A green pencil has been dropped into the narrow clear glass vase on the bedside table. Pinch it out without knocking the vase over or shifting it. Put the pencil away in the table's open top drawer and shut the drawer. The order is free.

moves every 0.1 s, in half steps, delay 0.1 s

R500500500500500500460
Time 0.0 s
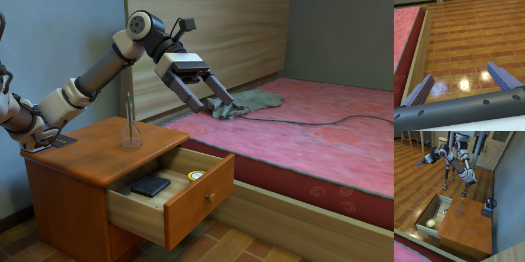C521 R510551407563559449445488418110e403572440

R498500501501500502460
R497500504503500505460
R491502509505502518460
R484506516512502534460
R476508522518504549464
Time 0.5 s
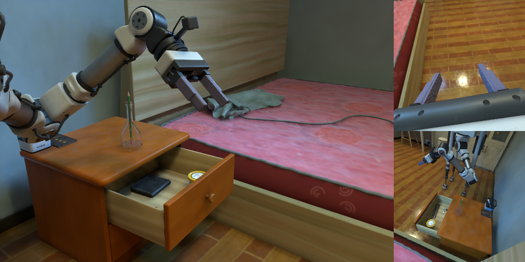C521 R508551409554568451446484417066e404565444

R471508530523504558500
R466508534525506564500
R465506537530508563500e535342535
R462504539533510561500
R460500544535510561500e530306504
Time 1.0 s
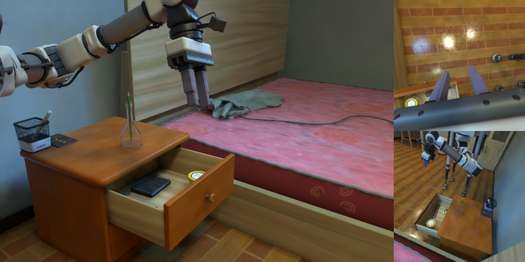C521 R501553417512594467451477416040e411538453

R460504547536514558500e533302485
R456500553541516555500e542320468
R455504559541520550500e549388469
R450502568543524545500
R446508580541526537500
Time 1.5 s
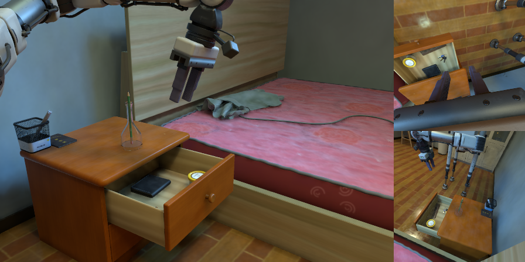C521 R488554433460591507448483416040e423494448

R441514592539528529500
R437522602534526516500
R436528608526524502500
R437532610519522492500
R439534610516522487500
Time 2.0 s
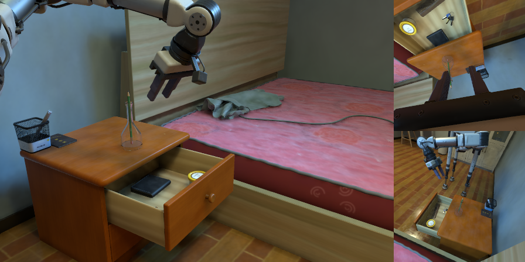C521 R472559459456581539432498426040e411491447

R442534611515522490500e401526497
R443530613513526495500e412526493
R449526607509526504500e436516491
R454518596505524513500e461504492
R467512568502518512500
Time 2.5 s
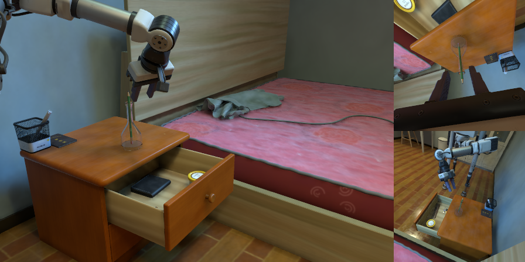C521 R459566484465578553420505441040e394494446

R481506540500512509500
R493504517
hold
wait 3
R500500500500500500488
R499500503
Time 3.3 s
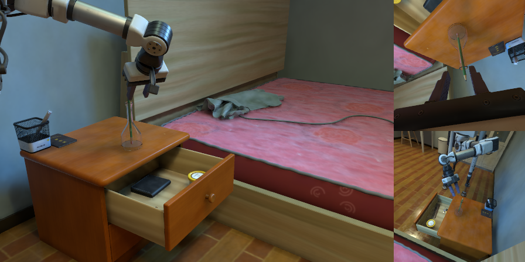C521 R455567491465576555415500447040e391495445

R496502505
R489506513
R480510522
R473512533
R470514537
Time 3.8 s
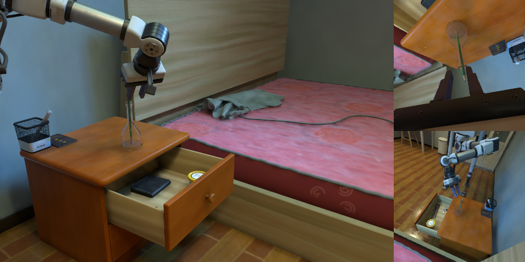C521 R452569496465576555416500446028e389495445

R472514536
R475512530
R483508519
R491504509
hold
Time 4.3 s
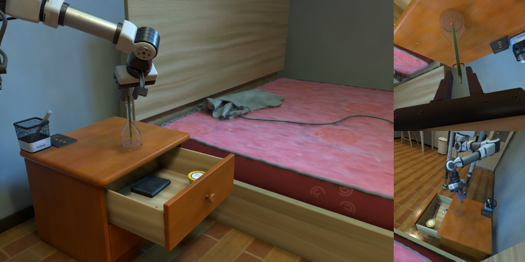C521 R446572502465576555416500446028e386497444

hold
R500500500500500500472
hold
hold
hold
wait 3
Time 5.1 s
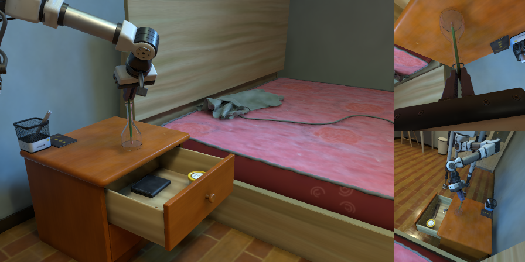C521 R446572502465576555416500446007e386497444

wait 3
R500496500
R500488500
R500468500e489504497
R500450500e482510496
R500434500e484492491
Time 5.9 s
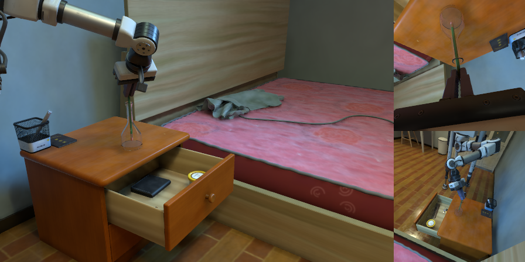C521 R446566502465576555415500447006e384497444

R500424500e492470486
R500418500e496462484
R500418500e492480489
R500418500e492494493
R497422499e493490492
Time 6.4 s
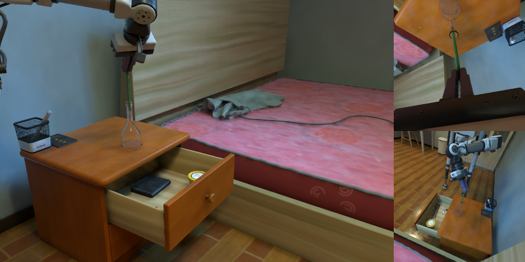C521 R447548502465576555415500447006e382492441

R498426501e499476489
R500432500e503472489
R505454497502494495500
R510474493502486487500
R517492489504474475500
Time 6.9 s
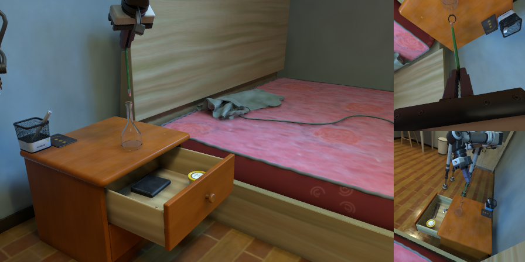C521 R447532501466576555417503444006e382488439

R524498482507466467500
R530504479508458459500
R533504477507456458500
R533508477506456456500e501512506
R533514477507456455500e497512504
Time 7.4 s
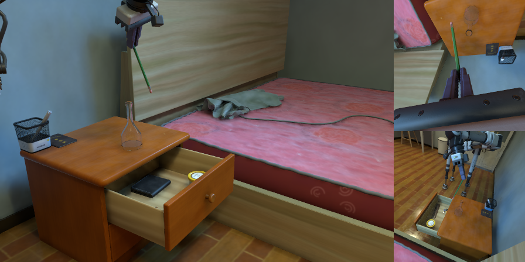C521 R455532496475584549449531420006e383491441

R532530480507454455500
R532550480507454455500
R532570480507454455500
R532582480507456455500
R533590482506456456500
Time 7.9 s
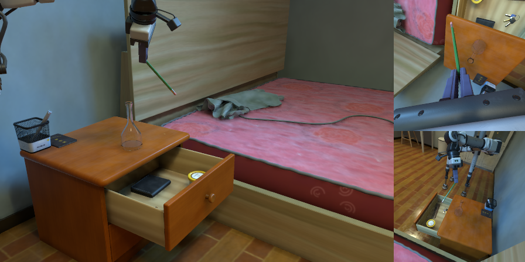C521 R462543491488587548495547412006e382498443

R535592481507454455500
R534594479508454457500e493582513
R532592480508454457500
R533592482507454455500
R533592482507456455500
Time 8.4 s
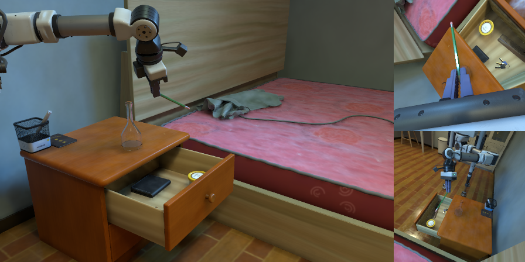C521 R471567486502586552547545424006e380517446

R532592483507456455500
R532590483507454455500
R532592483507454455500
R529592482508454457500
R527590483508458459500
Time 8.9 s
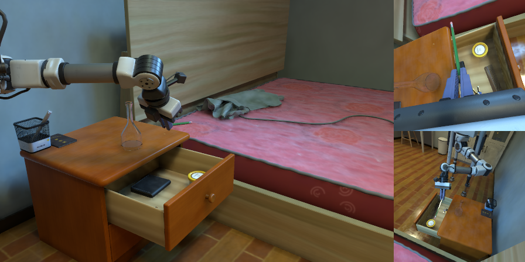C521 R479591482513579560586522454006e381542445

R524584485508462464500
R518572490505472472500
R511556494502482483500e509538488
R505536497501492493500e506502503
R502518499e505484509
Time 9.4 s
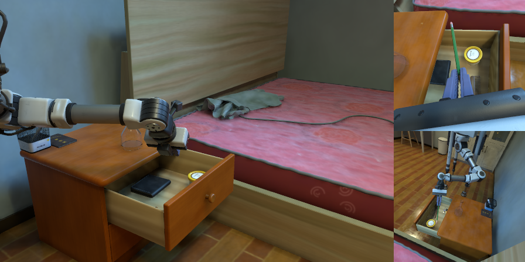C521 R484609479515573567598500478006e385562440

Re501486506
R500500500500500500500
hold
R500500500
hold
R498508501
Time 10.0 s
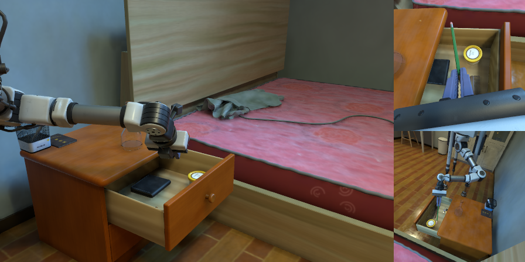C521 R484610479515572567598500479006e385560441

R498518501
R495542503
R493564504e500508496
R491580505e508478514
R492584507e524448532
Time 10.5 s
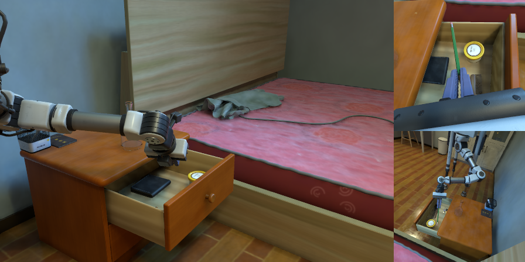C521 R483618479515572567598500479006e385562440

R490586507500502500500e541432542
R488584507e557428542
R488578507e568432538
R489568506e574442531
R493550504e562458521
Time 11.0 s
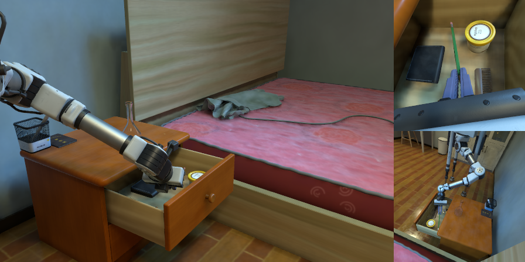C521 R480641481515572568597500478006e400545451

R496532502e545476512
R498518501e531488506
R502510499500500500510e515494503
R500506500e505496502
hold
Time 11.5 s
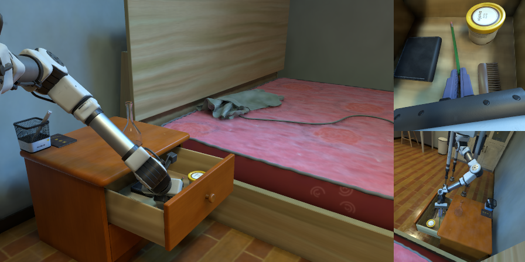C521 R479648482515572568598500478006e408541452

hold
hold
hold
hold
hold
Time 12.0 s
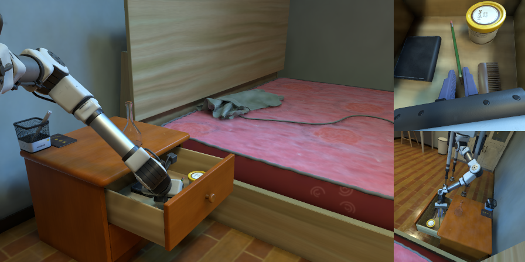C521 R479648482515572567598500478016e408541452

R500494500
R502484499
R504458498
R506434494
R509410495e492430507
R511398494500498500500e494418506
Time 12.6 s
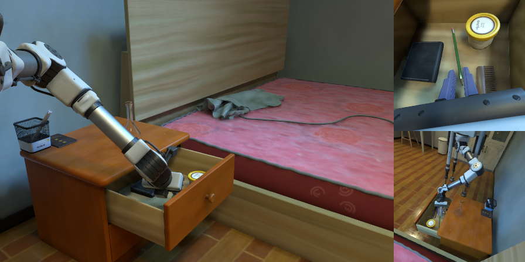C521 R480640481515572568598500478016e406536453

R511390494500494500500
R515398490497486499500e502434499
R527416483497470499500e533458502
R546442471495456498500e571494505
R566472457495448498500e600528505
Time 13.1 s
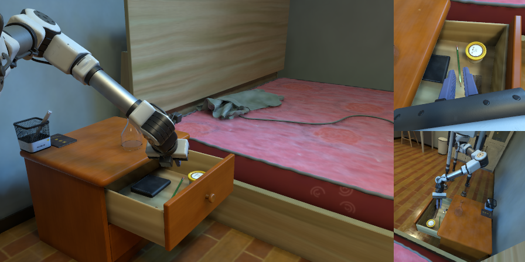C521 R485613478506573568600499492016e411519454

R580486450495444498500e623548499
R588496443495440498500e630556488
R589500442493440499500e631552477
R588504441493440499500
R585506442495440498500
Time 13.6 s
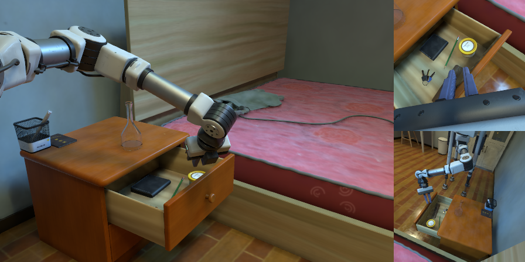C521 R503611467477576561593498537016e437529452

R571524450494442497500
R551546461494444497500
R526574477495452498500
R507592487497462499500
R496594497499476498500
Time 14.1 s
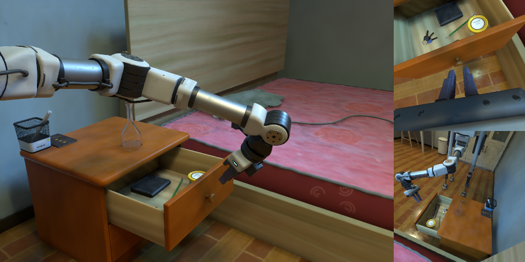C521 R519622455451579537561500579016e463546438

R496582500499488498500
R499554503
R500530500
R501510502
hold
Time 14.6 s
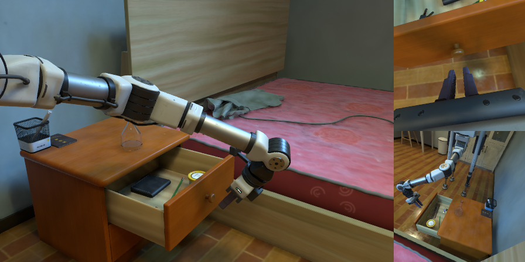C521 R518637455449580532554500584016e466553434

hold
R500500500
R498500501
R495500503
R492500507
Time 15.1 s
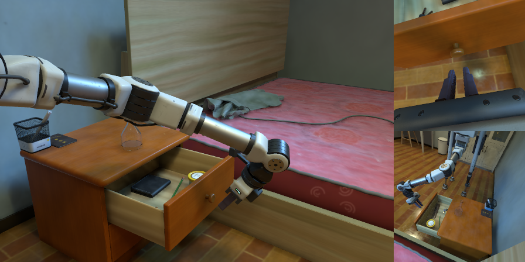C521 R518637455449580532554500584016e465553434

R484500513
R478500519
R474500523
R470500525
R459500529
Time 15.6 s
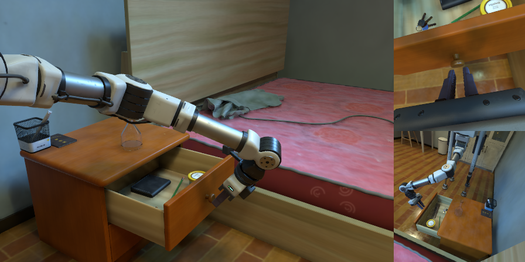C521 R513637459450580532554500584016e461553437

R445500537
R434500543
R427500546
R420498550
R420500553
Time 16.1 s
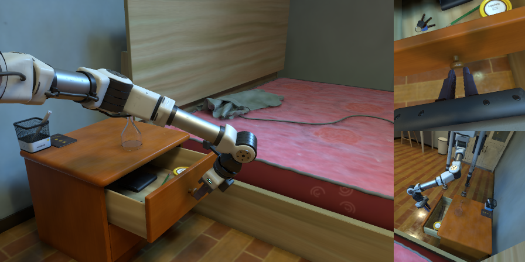C521 R499637469450580532554500584016e449551444

R421500552
R422500549
R423498551
R425500550
R434502543
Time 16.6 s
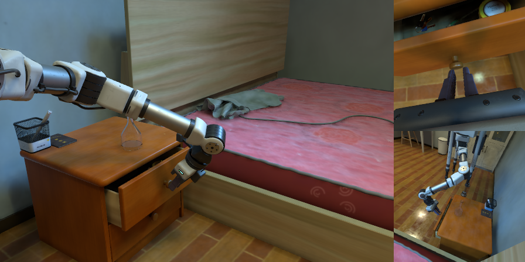C521 R478637483450580532554501584016e429547450

R447500533503500501500
R466498521
R482500512
R494500506
hold
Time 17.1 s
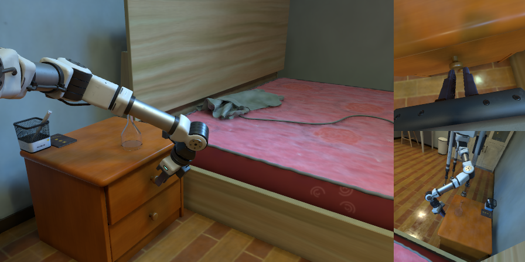C521 R470637487450580533554500584016e422546451

R498500501
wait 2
R495500503
R491500505
R488500507
R489502506
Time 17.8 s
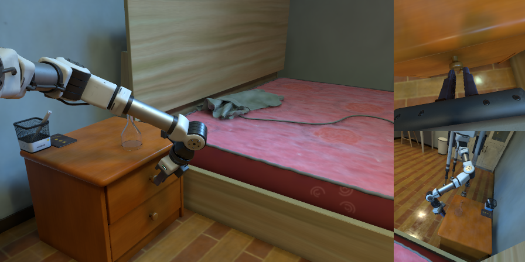C521 R469637488450580533554500584016e422546452

R489500508
R489500508
R489500508
R500500500
hold
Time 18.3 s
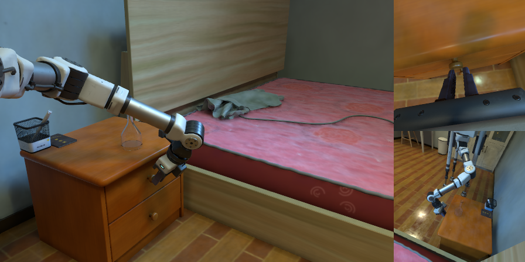C521 R467637489450580532554500584016e420546452

hold
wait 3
R504498498500500500540
R510494493500500500540
R527484483500500500540
R544472472500500500540
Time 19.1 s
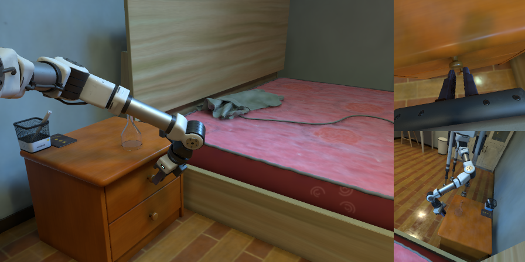C521 R468636489449580533554500584017e421545452

R558464464500500500528
R560460460
R557462462
R551466468
R536478478
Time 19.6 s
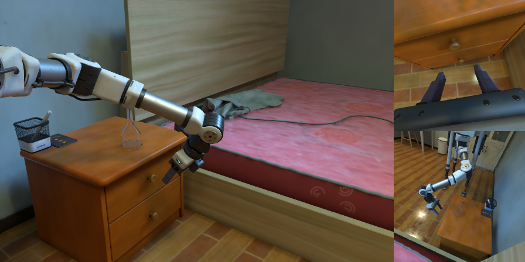C521 R482627479449580533554500584060e431542451

R518488488
R507496496
R502498499
hold
hold
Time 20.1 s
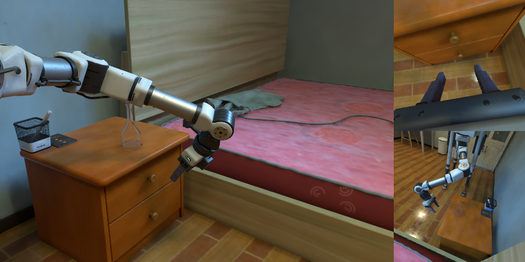C521 R486624477449580533554500584060e433542451

hold
hold
hold
hold
hold
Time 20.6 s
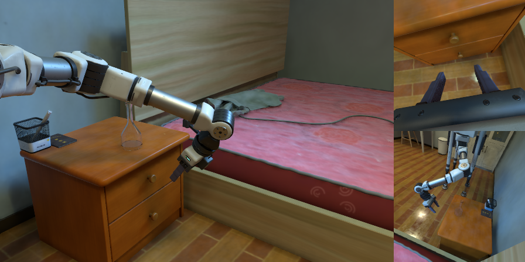C521 R486624477449580533554500584060e433542451

hold
hold
hold
hold
hold
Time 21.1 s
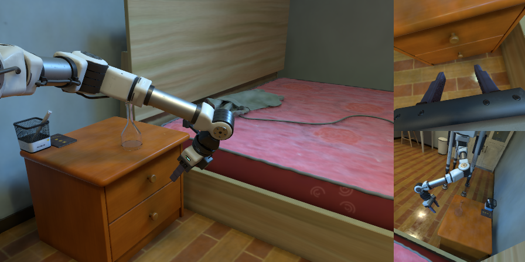C521 R486624477449580533554500584060e433542451

done
